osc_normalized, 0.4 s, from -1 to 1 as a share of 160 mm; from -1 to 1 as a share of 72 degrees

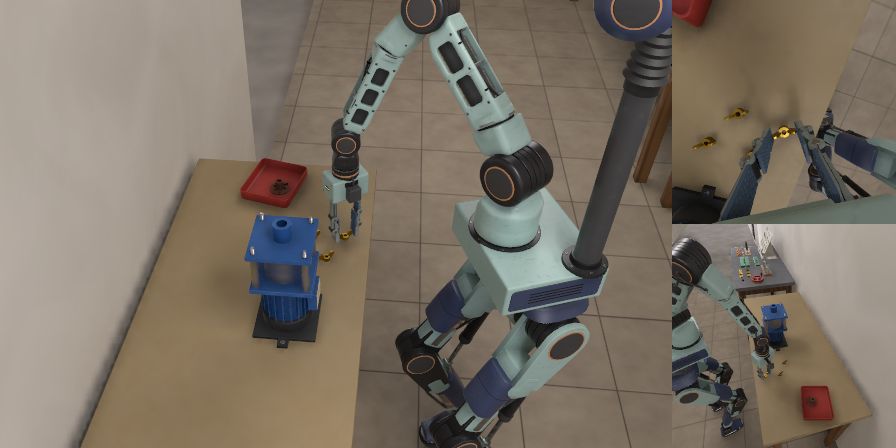R 300 -279 40, 0 0 -100, -98 -22 0, 40. Base. Camera 649 969 1212, -19 -72 -66, -97 25 0

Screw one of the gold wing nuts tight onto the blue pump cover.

[0.016, 0.006, 0.558, 0.004, 0.003, 0.316, 0.59, 0.000, 0.000, 0.000]
